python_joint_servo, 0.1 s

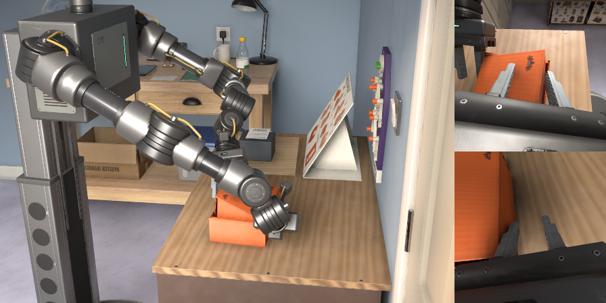R joints 68 15 -107 28 -31 59 36, 653 -133 41, -2 82 -57, 100 2 0, 40. L joints 60 10 -80 91 -44 -21 53, 500 -134 120, 16 -71 -69, -98 -2 -21, 51. Torso joints 820. Base. Camera 902 -1486 785, -26 90 -36, 96 27 -2
right.servo_j([1.186, 0.255, -1.872, 0.494, -0.540, 1.028, 0.630])
right.gripper.move(0.040)
left.servo_j([1.056, 0.176, -1.395, 1.586, -0.772, -0.366, 0.922])
left.gripper.move(0.051)
torso.move(0.820)
base.move(0.000, 0.000, 0.000)

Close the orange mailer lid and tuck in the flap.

right.servo_j([1.184, 0.251, -1.876, 0.484, -0.535, 1.035, 0.633])
left.servo_j([1.040, 0.167, -1.407, 1.542, -0.774, -0.319, 0.945])
left.gripper.move(0.050)
